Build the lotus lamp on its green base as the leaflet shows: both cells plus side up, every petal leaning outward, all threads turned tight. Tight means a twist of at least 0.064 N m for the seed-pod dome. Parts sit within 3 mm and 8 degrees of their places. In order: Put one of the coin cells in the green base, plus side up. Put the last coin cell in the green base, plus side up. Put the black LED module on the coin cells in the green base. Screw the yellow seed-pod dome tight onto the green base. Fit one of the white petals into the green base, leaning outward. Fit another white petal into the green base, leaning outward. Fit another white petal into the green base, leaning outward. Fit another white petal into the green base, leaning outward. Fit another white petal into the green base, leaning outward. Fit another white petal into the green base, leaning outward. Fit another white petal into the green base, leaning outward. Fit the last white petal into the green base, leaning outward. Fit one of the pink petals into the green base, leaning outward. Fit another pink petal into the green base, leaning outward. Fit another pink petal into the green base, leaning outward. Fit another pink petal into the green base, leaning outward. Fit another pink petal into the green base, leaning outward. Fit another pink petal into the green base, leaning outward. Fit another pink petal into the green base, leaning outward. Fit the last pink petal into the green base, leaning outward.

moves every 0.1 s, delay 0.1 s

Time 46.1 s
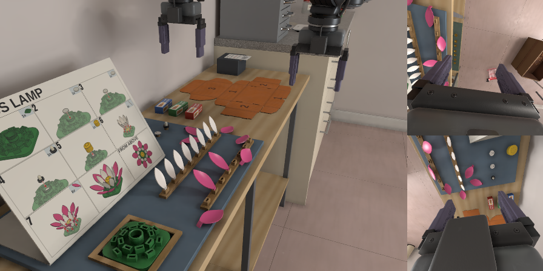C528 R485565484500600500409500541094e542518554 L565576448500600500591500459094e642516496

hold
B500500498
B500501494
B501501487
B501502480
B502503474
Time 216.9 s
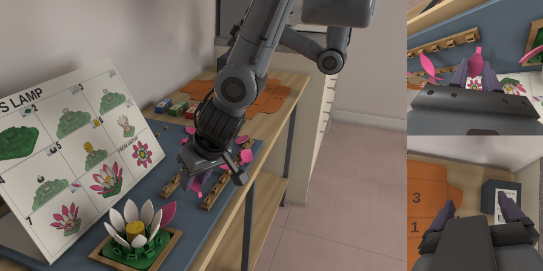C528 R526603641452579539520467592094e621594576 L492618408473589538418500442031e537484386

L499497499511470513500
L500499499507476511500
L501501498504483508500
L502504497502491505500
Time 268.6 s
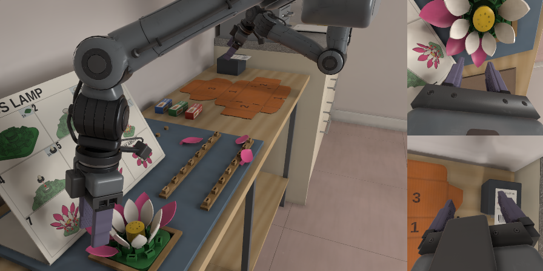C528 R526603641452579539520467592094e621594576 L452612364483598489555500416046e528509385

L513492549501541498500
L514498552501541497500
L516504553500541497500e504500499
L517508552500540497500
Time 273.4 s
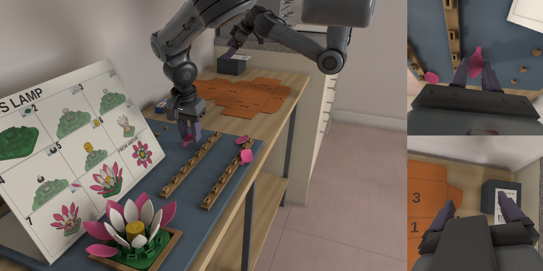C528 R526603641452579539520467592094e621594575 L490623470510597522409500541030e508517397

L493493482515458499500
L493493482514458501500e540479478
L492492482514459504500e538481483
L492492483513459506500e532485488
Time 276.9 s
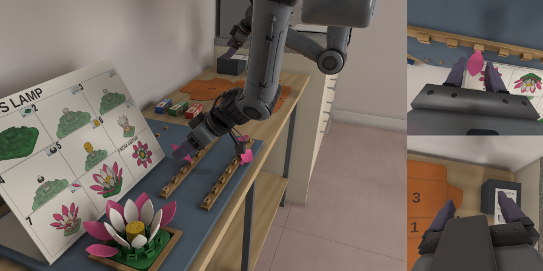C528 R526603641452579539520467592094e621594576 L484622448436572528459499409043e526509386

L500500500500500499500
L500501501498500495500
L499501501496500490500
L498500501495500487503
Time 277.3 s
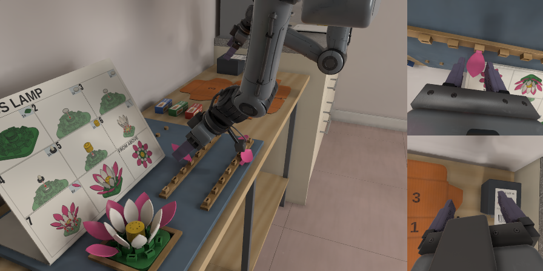C528 R526603641452579539520467592094e621594576 L484622449440576527459500409043e527508386

L498500500494500486500
L498500501493500485500
L499500501493500485500
L499501500493500485500
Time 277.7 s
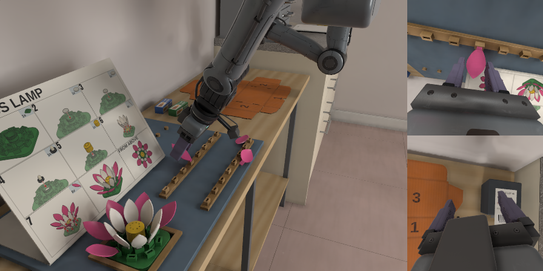C528 R526603641452579539520467592094e621594576 L483622449457588519459500409046e530504385

L499501500493500485500
L499500500493500485500
L499500500494500485500
L500500500494500487500
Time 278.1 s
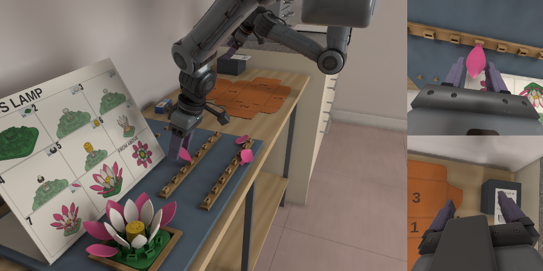C528 R526603641452579539520467592094e621594576 L482622449478597510459500409046e524507387

L500499500495500490500
L500499500497500494500
L500500500
hold
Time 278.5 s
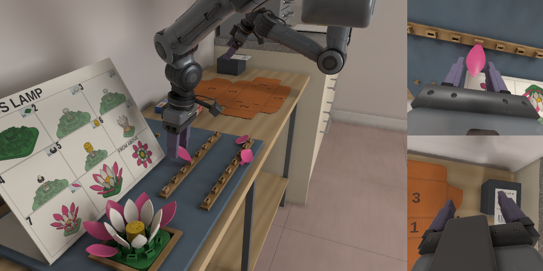C528 R526603641452579539520467592094e621594576 L482621449490599504460500408046e517511390

hold
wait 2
L501503501
L501505501499500500482
hold
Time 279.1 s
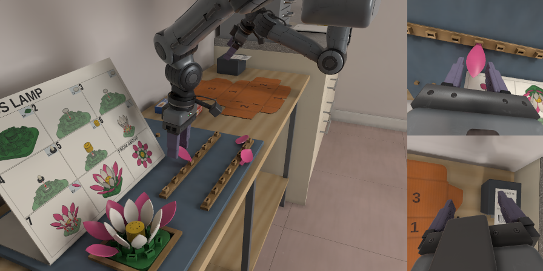C528 R526603641452579539520467592094e621594576 L482622449490599504460500408046e517512391

hold
hold
hold
hold
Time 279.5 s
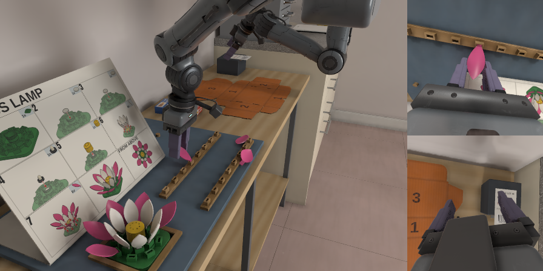C528 R526603641452579539520467592094e621594576 L482623449490599503460499408032e516512391

L500499500
L500496500
L500492500
L500489500
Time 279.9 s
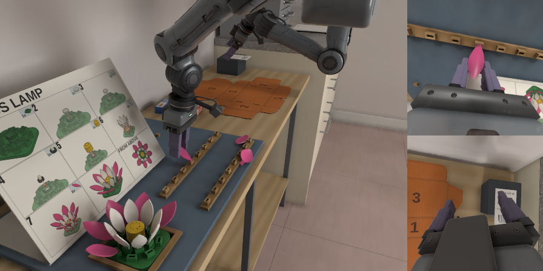C528 R526603641452579539520467592094e621594576 L482622449490599503460499408031e517512391

L500488499500501500500
L501488496500504500500
L502488492500508500500
L503490484500517501500
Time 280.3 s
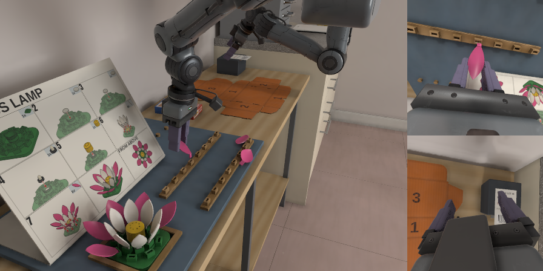C528 R526603641452579539520467592094e621594576 L482617448490599504457499410031e519510389

L503491477501526501500
L504490469501535500500
L504489464501540501500
L503489462502543501500
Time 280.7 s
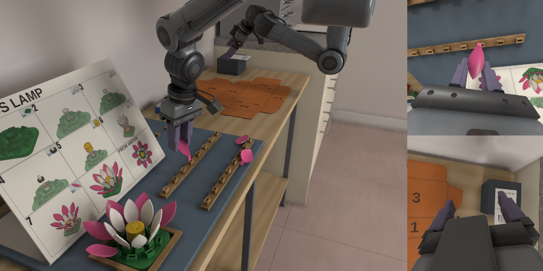C528 R526603641452579539520467592094e621594575 L484612439491599508427499432031e529503385

L503490462502544500500e522485495
L504491460501545500500e517488497
L506492459501545500500e513488498
L509494456502545500500
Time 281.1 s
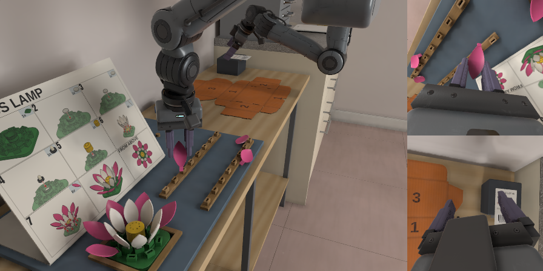C528 R526603641452579539520467592094e621594576 L485608424497599514402500482031e539496382

L510497453502544500500
L511500451501544499500
L511503451501545499500
L509507452501545499500
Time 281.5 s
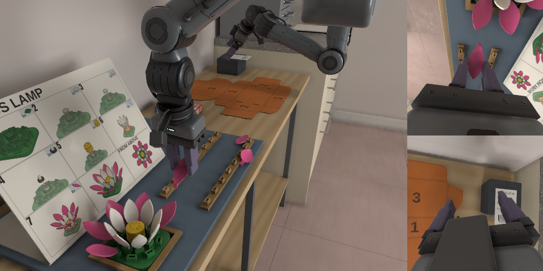C528 R526603641452579539520467592094e621594575 L490606401509598515416500554031e541490383

L506511453500545499500e484503504
L500515459500543499500
L495518466500540499500
L492517475500532499500
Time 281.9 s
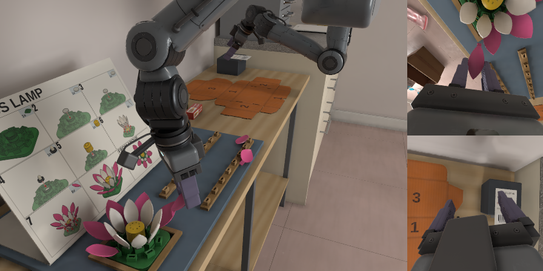C528 R526603641452579539520467592094e621594576 L492611381518598507468500595031e534491385

L491515483500522499500
L492512491500512500500
L494508498499505500500
L496504500
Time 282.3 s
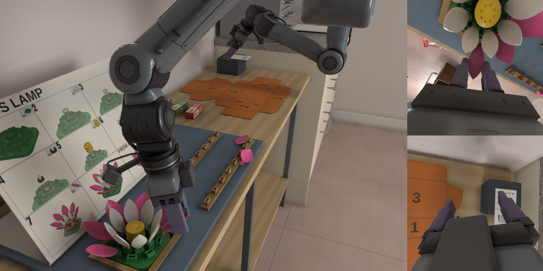C528 R526603641452579539520467592094e621594576 L489617373521598500501499600031e526497387

hold
hold
hold
L499501500
L498502500499499500500
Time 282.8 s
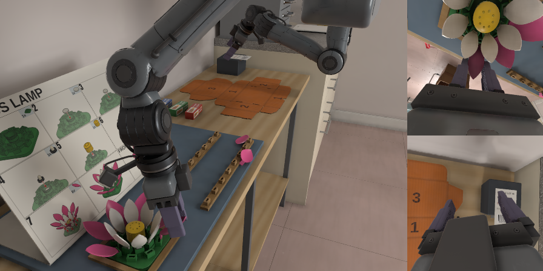C528 R526603641452579539520467592094e621594576 L488618373521598499504500600031e525498387

hold
L499502500
L500503500
L500503500
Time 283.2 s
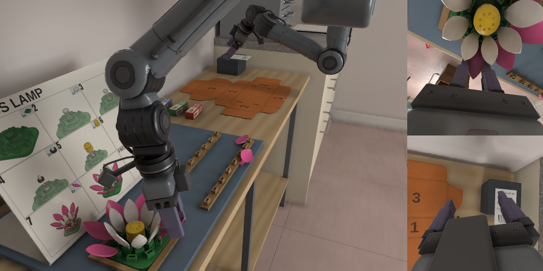C528 R526603641452579539520467592094e621594576 L487619373521598498503501600031e525499387

L500503500
L500504500
hold
hold
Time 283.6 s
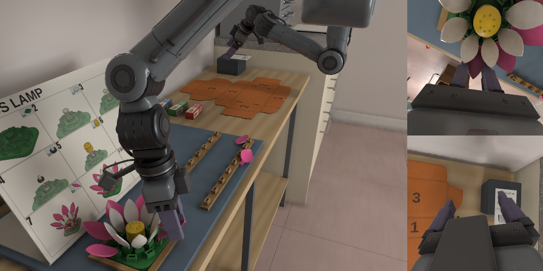C528 R526603641452579539520467592094e621594576 L487620373521598498503501600031e524500387

hold
L500501500
L500503500500500500513
hold
hold
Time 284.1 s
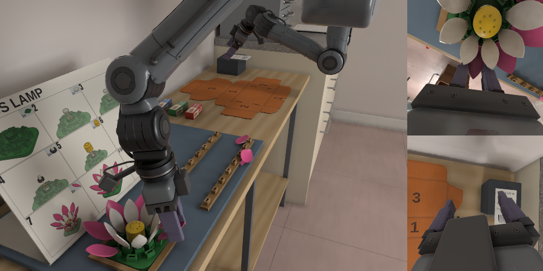C528 R526603641452579539520467592094e621594576 L487621373521598498503501600031e524500387

hold
hold
hold
L500499500
L502492500
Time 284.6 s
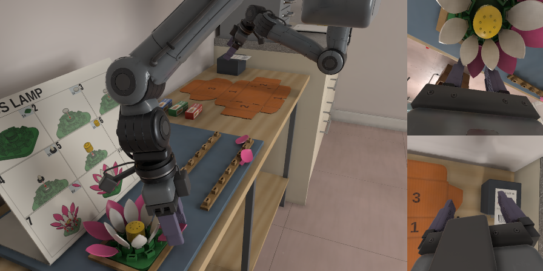C528 R526603641452579539520467592094e621594576 L487622373521598498503501600044e524500387

L504485501
L506482504500499500500
L507483510500497500500
L510487521501494500500
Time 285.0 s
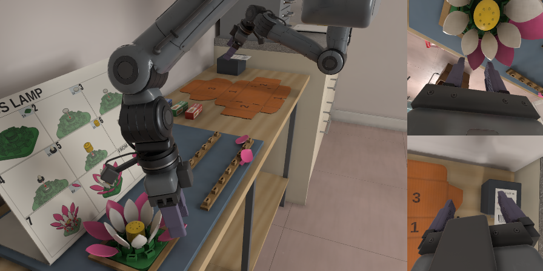C528 R526603641452579539520467592094e621594576 L488616374521598498502501600044e527496387

L512491532501492500500
L515495541500490500500e515492496
L517498547500488500500
L518503550500488501500
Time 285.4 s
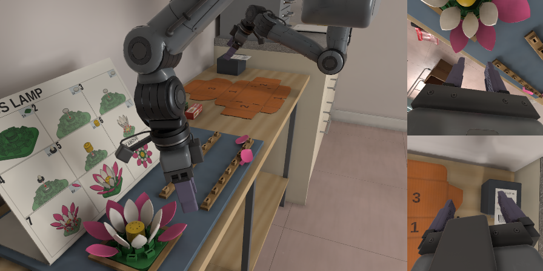C528 R526603641452579539520467592094e621594576 L493612384520598501493501600044e532491386

L519507549500488500500
L519509549501488500500
L518510548501489500500
L518511548500489500500
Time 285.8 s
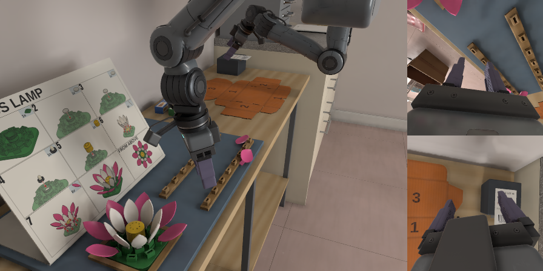C528 R526603641452579539520467592094e621594576 L502614408519598504473501596044e534491385

L517511548500489501500
L516511549500490501500
L515510549501490500500
L515508549501489500500
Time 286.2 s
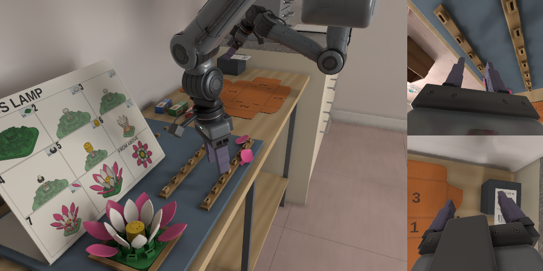C528 R526603641452579539520467592094e621594576 L509619429517598507458501591044e530496386

L515507549500489500500
L515505550500489500500
L514504551500488500500
L515502550500488500500
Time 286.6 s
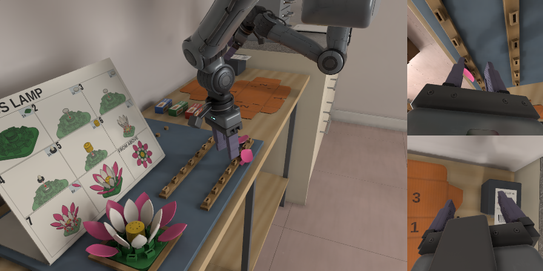C528 R526603641452579539520467592094e621594576 L516622451516598510443500582044e521507389

L516501550500487501500
L517501549500485501500
L520502547500484500500e472537530
L522503540500484500500
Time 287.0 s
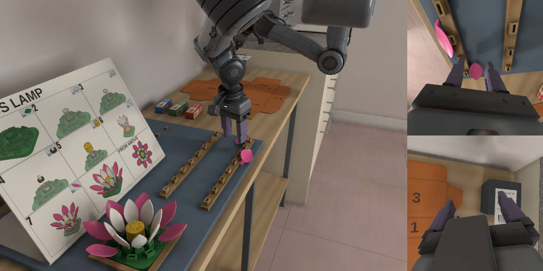C528 R526603641452579539520467592094e621594576 L523623473512598513428500569044e510523397

L521505532499484500500
L518505522499487500500
L512504514500492500500
L506502505500496500500
